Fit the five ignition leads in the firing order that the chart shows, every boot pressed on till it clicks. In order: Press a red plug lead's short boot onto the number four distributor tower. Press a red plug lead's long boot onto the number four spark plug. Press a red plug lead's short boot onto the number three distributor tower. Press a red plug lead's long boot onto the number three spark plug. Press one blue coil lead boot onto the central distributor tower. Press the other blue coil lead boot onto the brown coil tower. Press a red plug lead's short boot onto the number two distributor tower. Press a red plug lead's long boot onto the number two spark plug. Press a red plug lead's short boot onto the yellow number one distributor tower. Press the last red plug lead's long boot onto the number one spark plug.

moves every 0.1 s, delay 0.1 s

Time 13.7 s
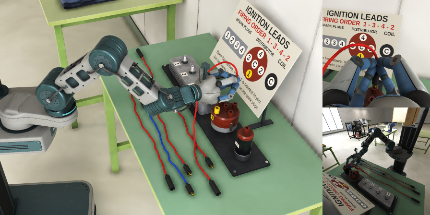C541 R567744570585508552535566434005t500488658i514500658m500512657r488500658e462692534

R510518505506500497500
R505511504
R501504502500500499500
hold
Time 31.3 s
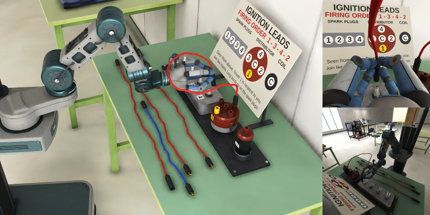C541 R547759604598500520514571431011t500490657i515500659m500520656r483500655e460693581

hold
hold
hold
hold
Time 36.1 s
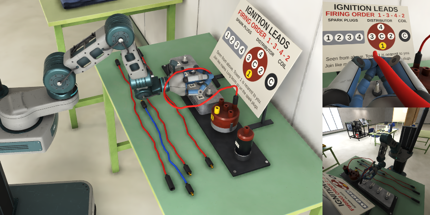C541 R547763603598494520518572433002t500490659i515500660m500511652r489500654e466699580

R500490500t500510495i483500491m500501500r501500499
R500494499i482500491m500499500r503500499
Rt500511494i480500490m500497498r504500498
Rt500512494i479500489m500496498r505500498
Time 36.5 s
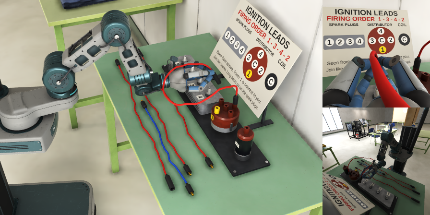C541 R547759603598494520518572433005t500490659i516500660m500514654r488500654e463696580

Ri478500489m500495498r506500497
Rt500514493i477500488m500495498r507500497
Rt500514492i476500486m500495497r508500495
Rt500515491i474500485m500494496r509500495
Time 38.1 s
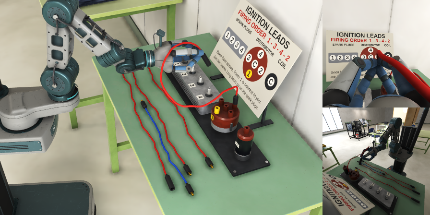C541 R533723582597505522514564424000t500491659i514500660m500509652r490500653e421670565

R501501456476491517500t500525484i461500472m500482488r521500485
R503506456476490518500t500525483i460500471m500482487r522500484
R504512453476489518500t500526482i460500470m500481486r523500483
R504517453477488517500i459500470m500480486r524500483
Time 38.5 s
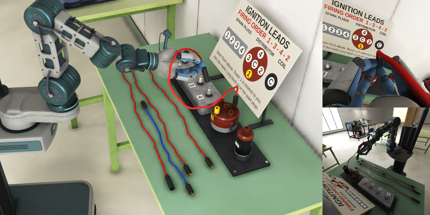C541 R533724563590534528515536408000t500491659i514500660m500509652r490500653e413670554

R504516462482489514500
R502509480490494507500
hold
hold
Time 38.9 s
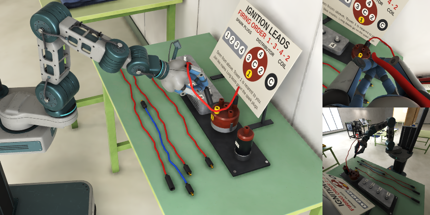C541 R535730547577557528524514404000t500491658i513500660m500508652r490500653e420670545

hold
hold
hold
R500487501
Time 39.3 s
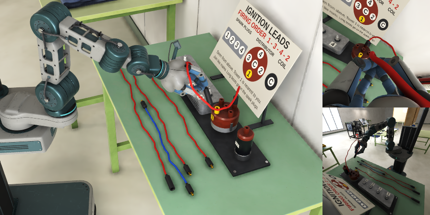C541 R535730548578557527524514404000t500491658i513500660m500508652r490500653e420670545

R500473501
R499460502
R499452504500501501500
R497446509500503501500
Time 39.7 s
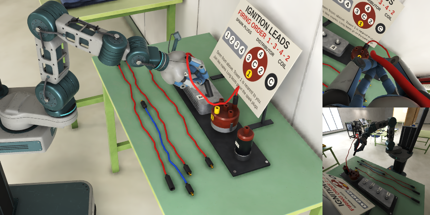C541 R535720548578557527524514404000t500491658i513500660m500508652r490500653e418670546

R495444516500506500500
R492448527500510499500
R490458538501513499500
R490478550504515496500
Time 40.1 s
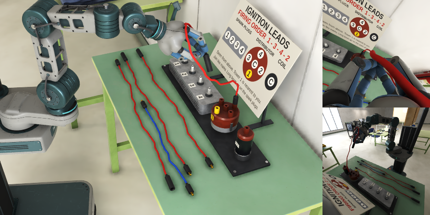C541 R532697554579557520515514402000t500491658i513500660m500508652r490500653e412670552

R492499556508516492500
R495519555511515489500
R499533549513514488500
R505542543515511487500
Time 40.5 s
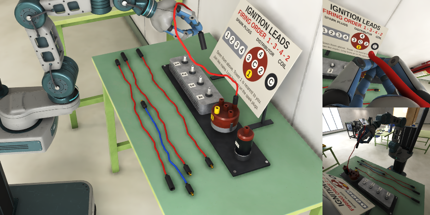C541 R529694577588547509496525403000t500492658i513500660m500508652r490500653e400671567

R510548539516508487500
R515552533517505487500
R518554528517502487500
R520556522516499487500
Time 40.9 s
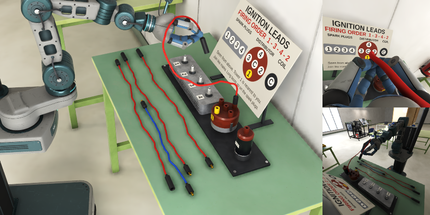C541 R533712594595529507491550414000t500492658i512500660m500508652r490500653e405670575

R520558516515497487500
R520560511512494487500
R518561507509494488500
R514556502505496492500
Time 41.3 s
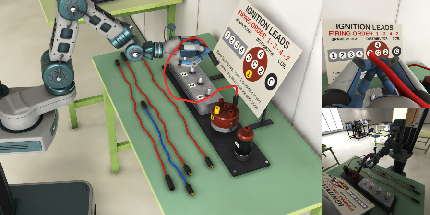C541 R542735602598508515506568427000t500492658i512500660m500508652r490500653e433674583

R509549502502497496500
R506536501
R504525499
R501513500
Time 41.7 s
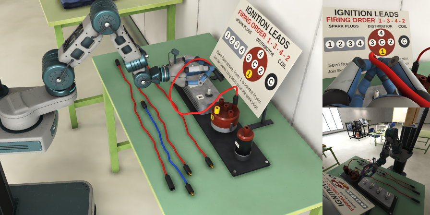C541 R547756604598500520514571431000t500492658i512500660m500508652r490500653e455689586

hold
hold
R500500500
hold
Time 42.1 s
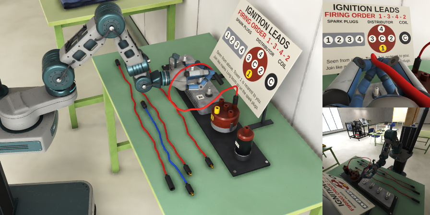C541 R547759604598500520514571431000t500492658i512500660m500508652r490500653e458692587

hold
hold
hold
hold
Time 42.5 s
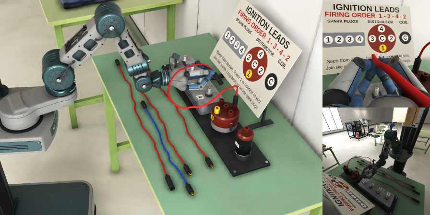C541 R548759604598500520514571431000t500492658i512500660m500508652r490500653e458692587

hold
hold
hold
hold
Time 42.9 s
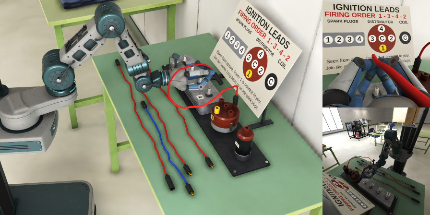C541 R548759604598500520514571431000t500492658i512500660m500508652r490500653e458692586

hold
R495496500500496501500
R488493501499493503500
R482491500499491504500
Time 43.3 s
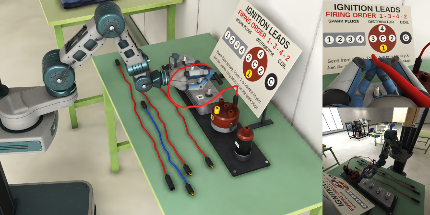C541 R547758604598501522515571431000t500492658i512500660m500508652r490500653e458691585

R477489505499488504500
R474490508498486505500
R471492509498486506500
R470495512498485506500
